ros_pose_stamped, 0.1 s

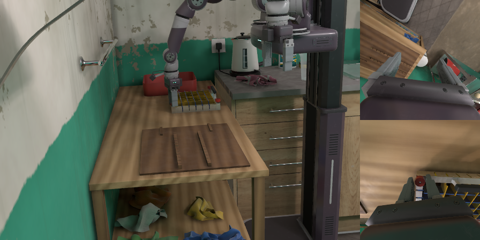R 501 -185 50, -1 0 -100, 24 -97 0, 32. L 187 434 317, -1 0 -100, -35 94 0, 94. Base. Camera 567 1740 571, -5 -95 -30, -100 7 -6
right_pose: {position: {x: 0.5011, y: -0.1855, z: 0.0496}, orientation: {x: 0.993, y: 0.120, z: -0.004, w: 0.001}}
right_gripper: {position: 0.0319}
left_pose: {position: {x: 0.1865, y: 0.4339, z: 0.3172}, orientation: {x: 0.178, y: -0.984, z: 0.001, w: 0.003}}
left_gripper: {position: 0.0940}
base: {forward: 0.0000, left: 0.0000, turn_left: 0.000}

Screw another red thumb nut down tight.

right_pose: {position: {x: 0.5017, y: -0.1858, z: 0.0557}, orientation: {x: 0.993, y: 0.119, z: -0.003, w: 0.001}}
right_gripper: {position: 0.0389}
base: {forward: 0.0000, left: -0.0001, turn_left: 0.000}
